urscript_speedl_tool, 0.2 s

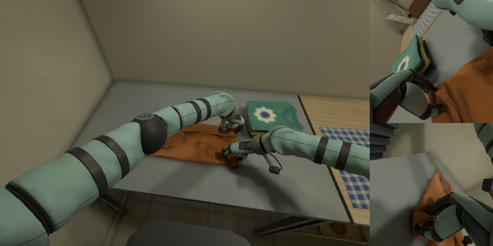R 172 577 287, -8 99 7, -96 -10 28, 27, tips 13 20 104, 18 59 105, 3 59 105. L 195 576 417, -10 99 11, -99 -8 -14, 26, tips 12 -20 104, 18 -58 105, 4 -59 105. Base. Head 8 46. Camera 596, -1 78 62, 100 1 0

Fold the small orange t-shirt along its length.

speedl(in_tool([-0.001, -0.001, 0.018, 0.03, 0.03, 0.00]), a=5) # right
rq_move(170) # right
set_thumb([0.000, 0.000, 0.000]) # right
set_index([0.000, 0.000, 0.000]) # right
set_middle([0.000, 0.000, 0.000]) # right
speedl(in_tool([0.004, 0.001, 0.016, 0.03, 0.05, 0.00]), a=5) # left
rq_move(172) # left
set_thumb([0.000, 0.000, 0.000]) # left
set_index([0.000, 0.000, 0.000]) # left
set_middle([-0.002, 0.005, 0.002]) # left
set_base([0.000, 0.000, 0.00])
set_head([0.00, 0.00])
